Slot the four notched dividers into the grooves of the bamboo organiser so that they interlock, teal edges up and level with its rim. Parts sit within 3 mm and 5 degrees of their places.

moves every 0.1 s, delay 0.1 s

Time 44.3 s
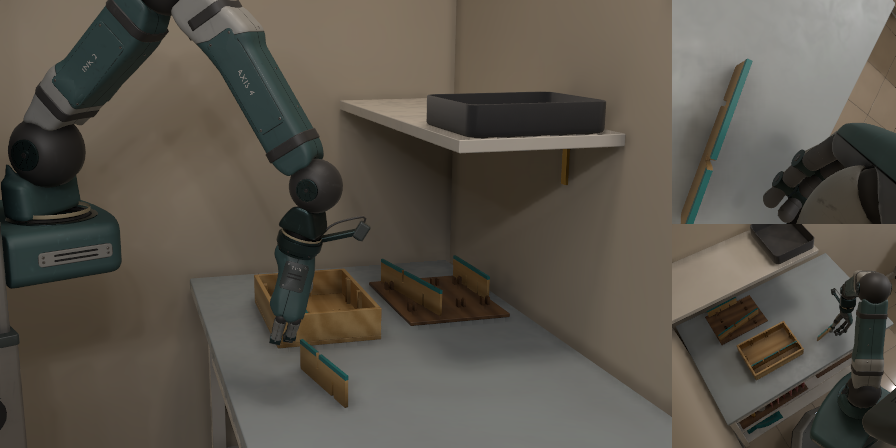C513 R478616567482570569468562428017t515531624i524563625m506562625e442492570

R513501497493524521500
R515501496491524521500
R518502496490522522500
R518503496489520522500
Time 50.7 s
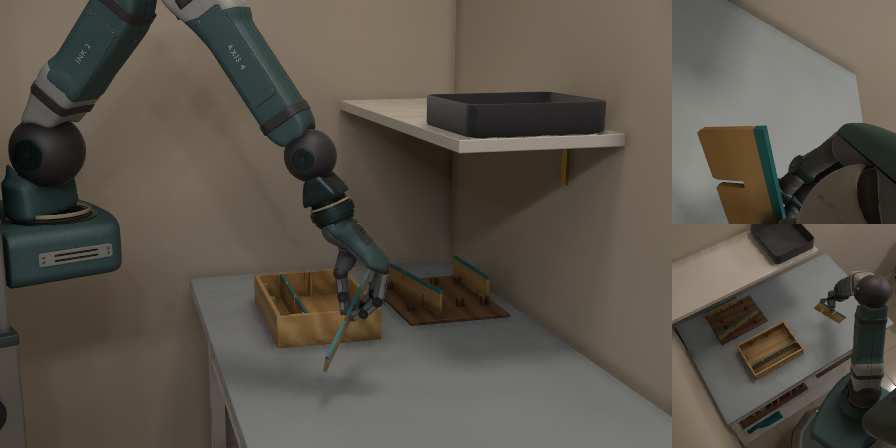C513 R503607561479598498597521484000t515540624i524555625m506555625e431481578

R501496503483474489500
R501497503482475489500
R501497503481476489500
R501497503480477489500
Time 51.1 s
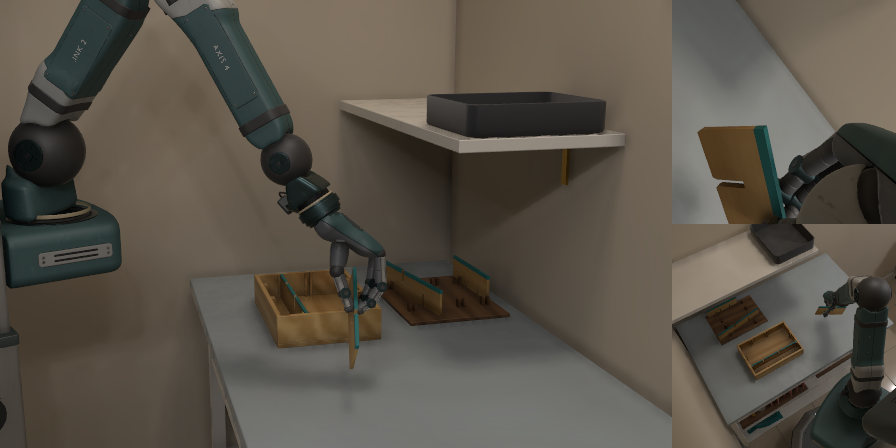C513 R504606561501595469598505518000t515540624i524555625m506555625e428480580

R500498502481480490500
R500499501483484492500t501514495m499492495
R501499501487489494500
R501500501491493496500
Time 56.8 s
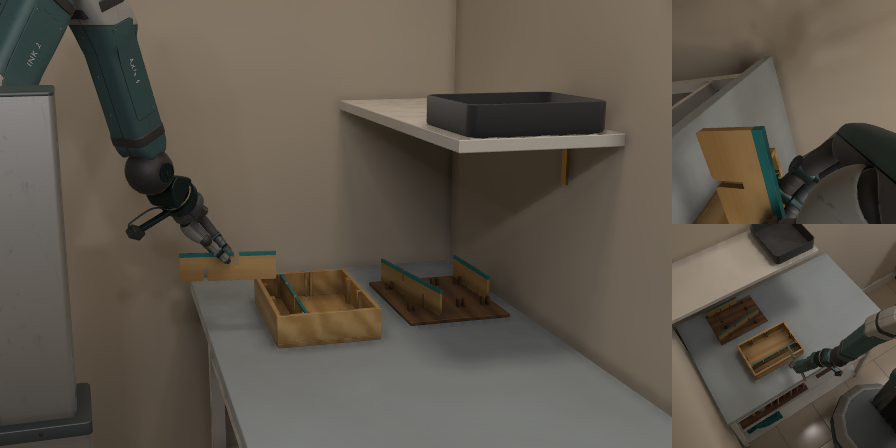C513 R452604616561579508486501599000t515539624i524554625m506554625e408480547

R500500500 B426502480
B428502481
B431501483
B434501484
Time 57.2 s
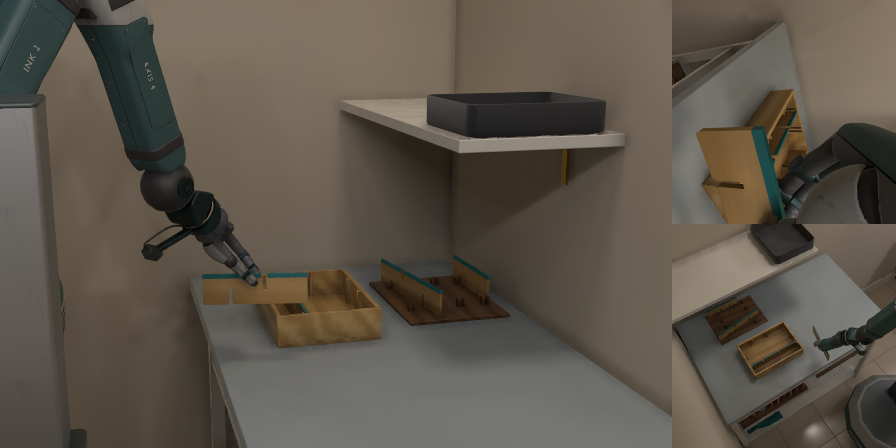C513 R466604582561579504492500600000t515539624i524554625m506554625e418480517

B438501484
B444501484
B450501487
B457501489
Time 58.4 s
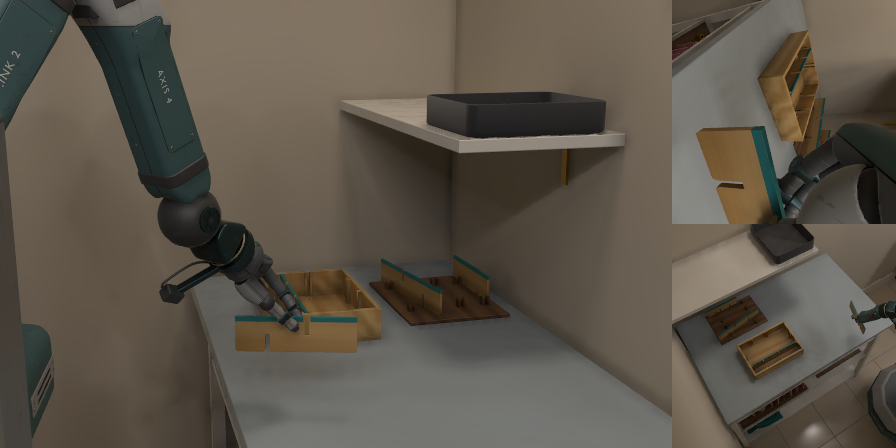C513 R483604537561579499502500600000t515539624i524554625m506554625e430480481

R501501501 B543498439
B546497433
B544498436
B538498446
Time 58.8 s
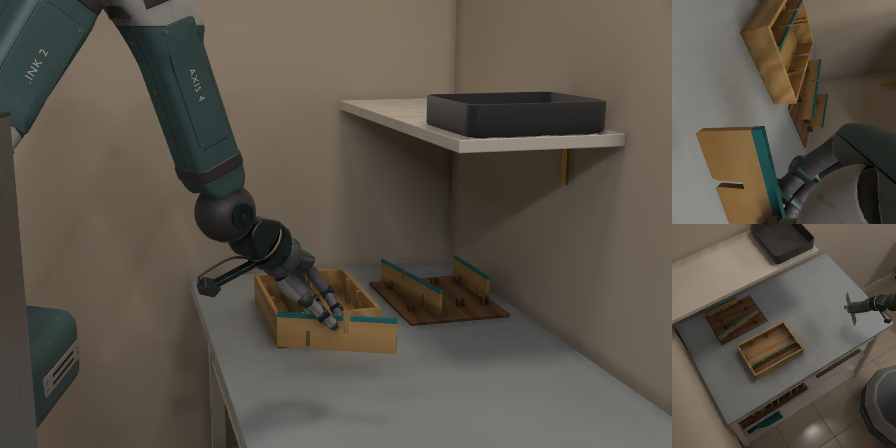C513 R500604538560579488519501598000t515539624i524554625m506554625e438480493

B528499460
B516500477
R500499499
R499499499
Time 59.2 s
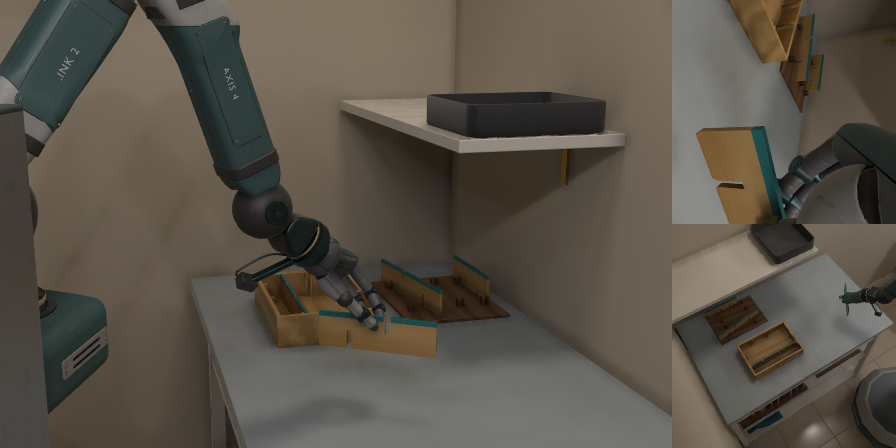C513 R510604538559579482529501596000t515539624i524554625m506554625e442480498

hold
hold
R500500501
hold
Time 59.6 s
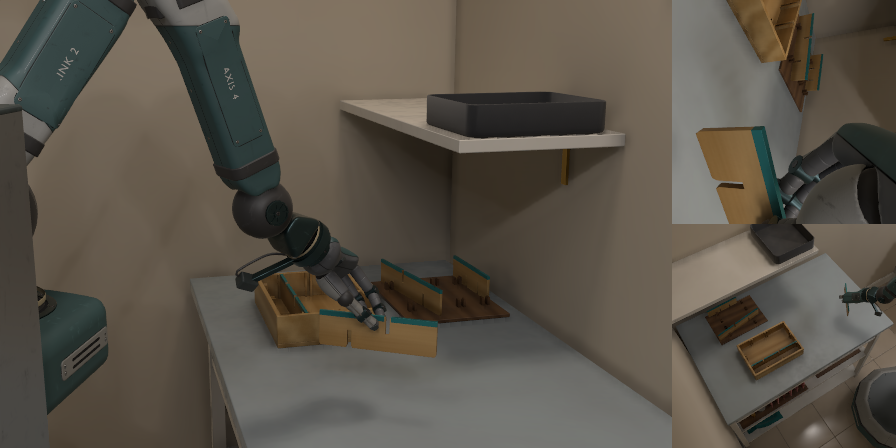C513 R509604538559579482529501596000t515539624i524554625m506554625e442480498

Rt500514495i498492497
hold
hold
R497500511500498500500
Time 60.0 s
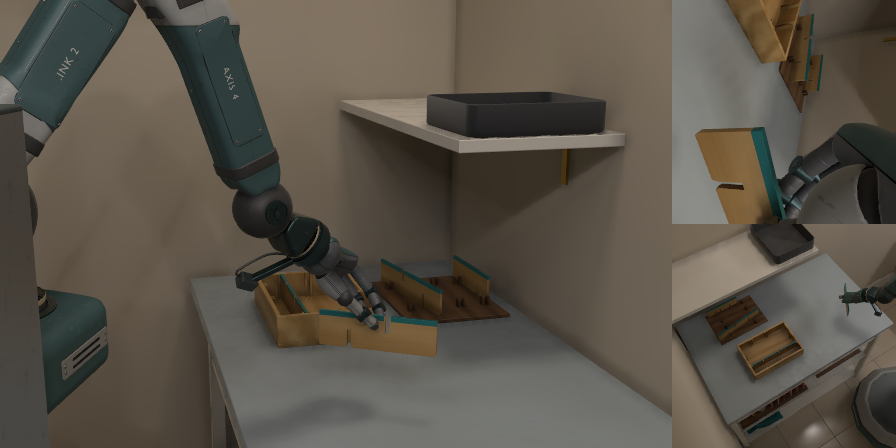C513 R509604538559579482529501596000t514539624i523554625m506554625e442480498

R494500523500495500500
R491501537501492500500
R488502547501491500500
R486502555502490500500
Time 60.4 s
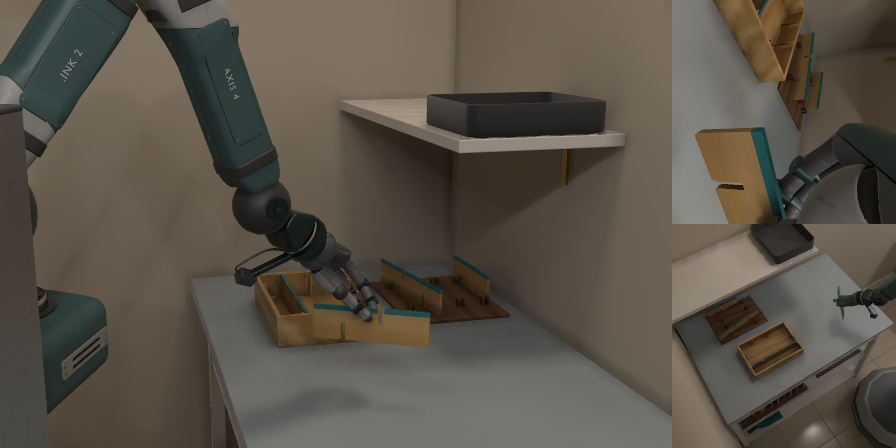C513 R506604552560579488519500598000t514539624i523554625m506554625e441482504

R485502560502489499500
R484502562501489499500
R484502562501489500500
R483502562502490500500
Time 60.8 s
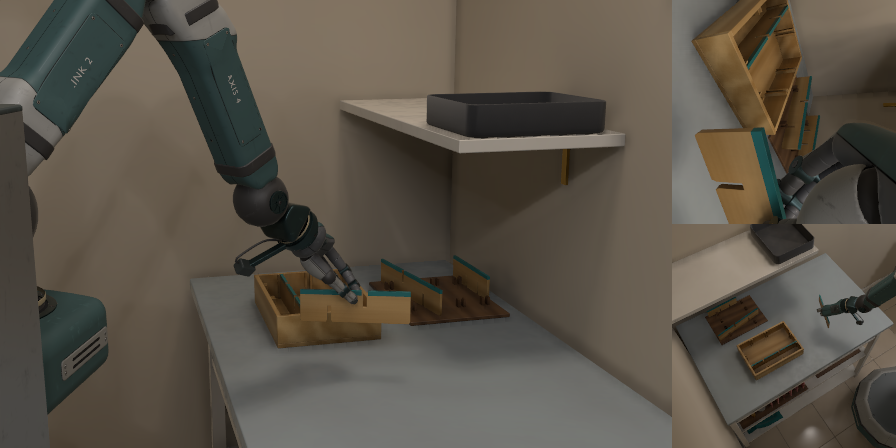C513 R501605577562579499504498600000t514539624i523554625m506554625e440487514

R483503563502491500500
R483503563502491500500
R483503563502492500500
R483503562502492500500
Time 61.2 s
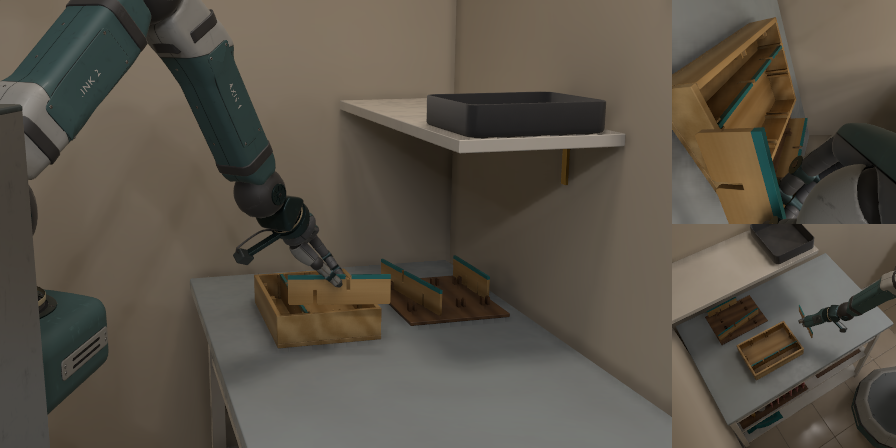C513 R495607602561579508492496600000t514539624i523554625m506554625e438494525

R483503562502493500500
R484504562502493500500
R484504562502493500500
R484505562502494500500
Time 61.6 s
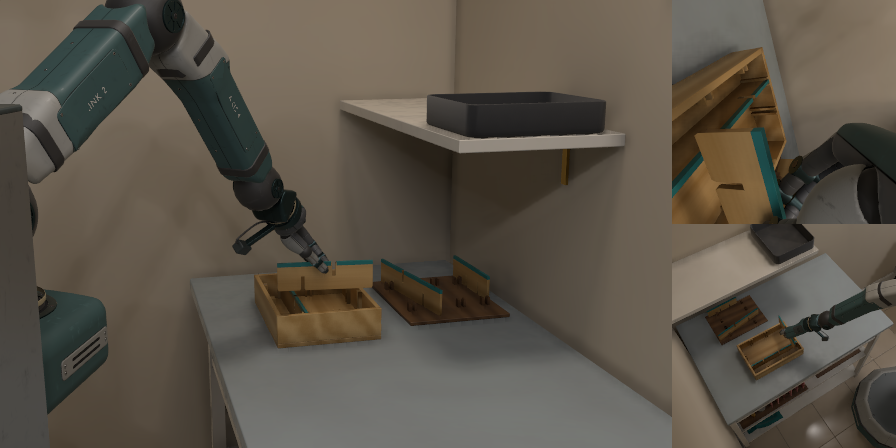C513 R490608625560579514483495598000t514539624i523554625m506554625e437502533

R484505561502494500500
R485506555502495500500
R487506548501496500500
R490506536501497500500
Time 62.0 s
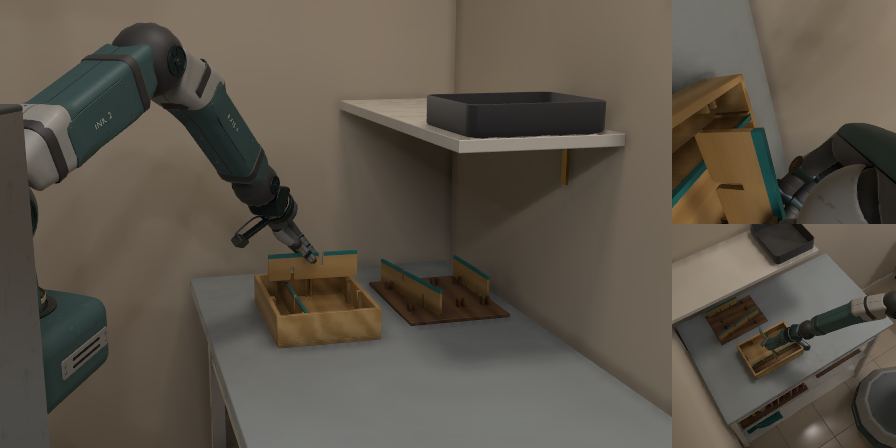C513 R484611650558579520475493597000t514539624i523554625m506554625e435520545

R493505526501498500500
R496504515
R498503507
R499502502501500500500
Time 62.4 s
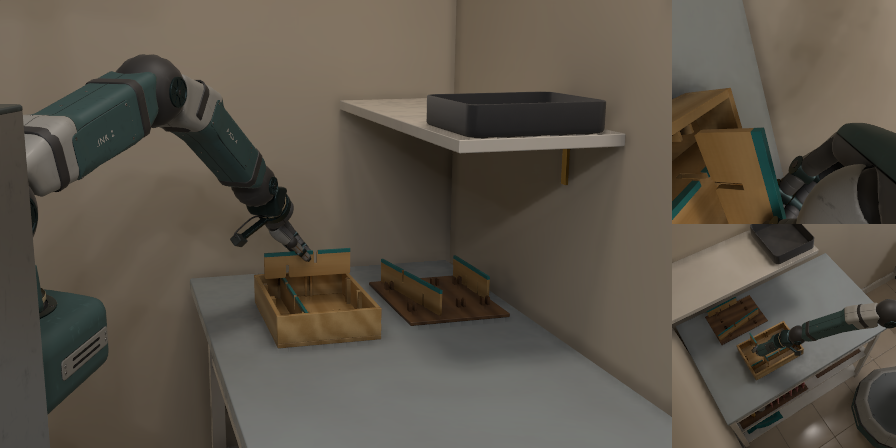C513 R482613658558579522473492596000t514539624i523554625m506554625e434527548

hold
hold
hold
R500502501499500501500
R500504501498501502500
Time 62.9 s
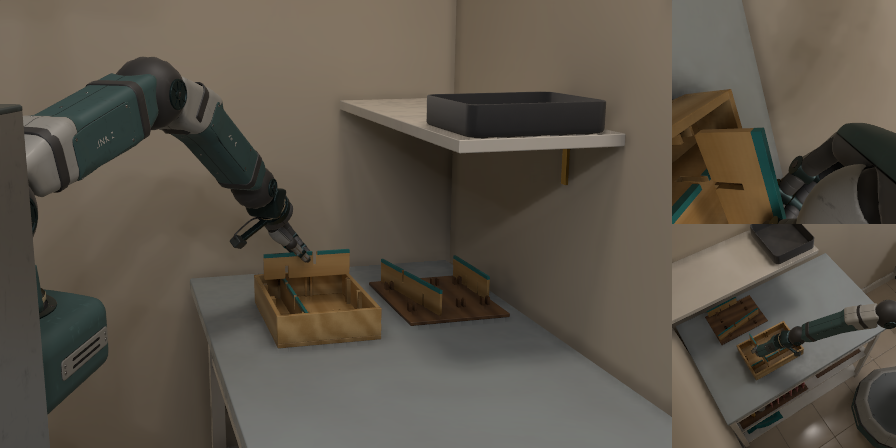C513 R482613658558579522474492596000t514539624i523554625m506554625e434527548

R500507501
R501508500
R501507500
R501504501
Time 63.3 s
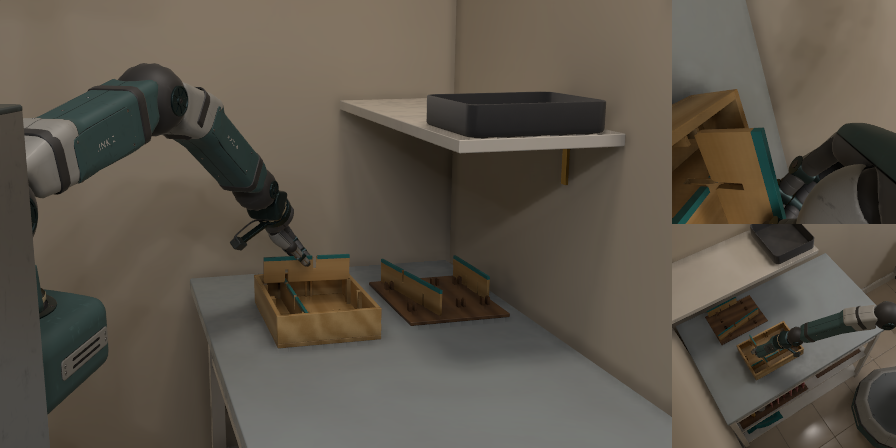C513 R482615658556580521474493596000t514539624i523554625m506554625e434530549

R500504500
R500505500
R500505500
R500505500
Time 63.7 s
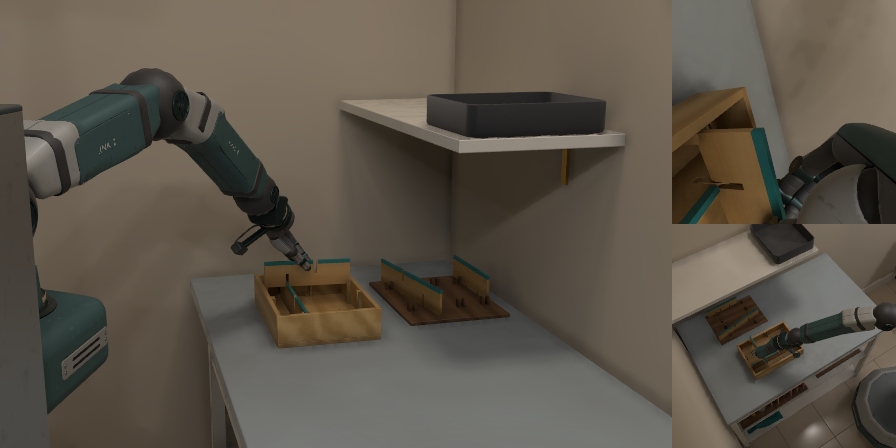C513 R482618658556580521474493596000t514539624i523554625m506554625e434532549

hold
hold
Rt502514495
hold
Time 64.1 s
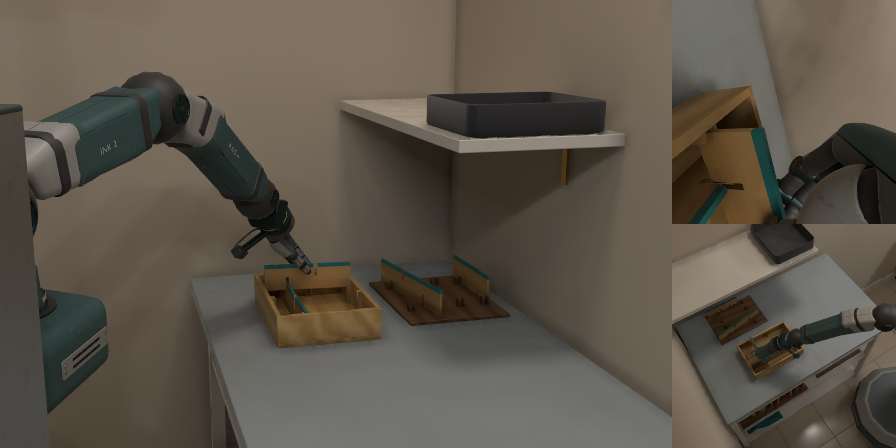C513 R482619658556580521474493596000t514539624i523554625m506554625e434532550

R500500500
R499502500500499499500
R499505500500498497500
R499510500
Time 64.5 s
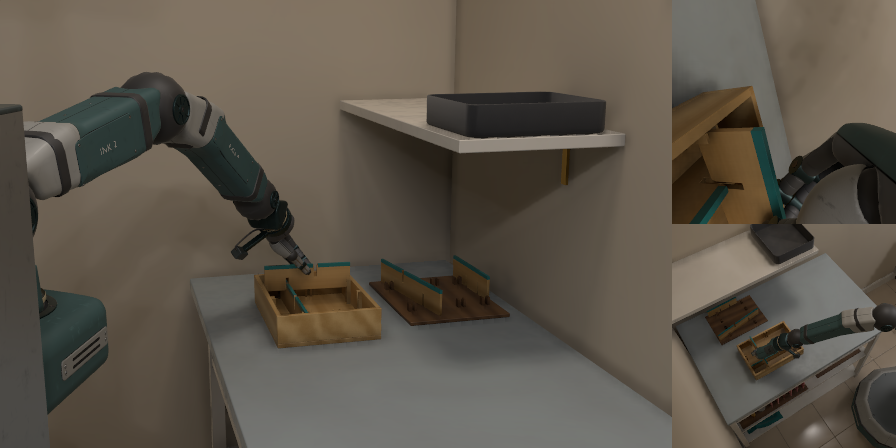C513 R482620658558579522473494596000t515539624i523554625m506554625e434533550

R500513500
R500515500
R500515499
R500512500
